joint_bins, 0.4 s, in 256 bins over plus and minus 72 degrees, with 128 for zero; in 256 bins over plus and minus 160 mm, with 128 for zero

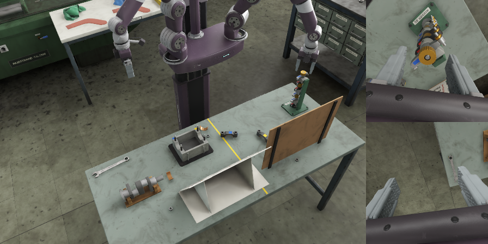R joints 79 -7 12 120 0 54 19, 113 -454 503, 0 0 -100, 99 -14 0, 94. L joints 40 29 32 89 0 30 -93, 362 445 289, 0 -1 -100, 79 62 -1, 64. Torso joints 921. Base. Camera 1292 -694 1364, -63 26 -73, 45 89 -7

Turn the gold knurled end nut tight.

128 128 128 128 128 128 128 255 149 116 127 137 127 133 131 217 128 128 128 128
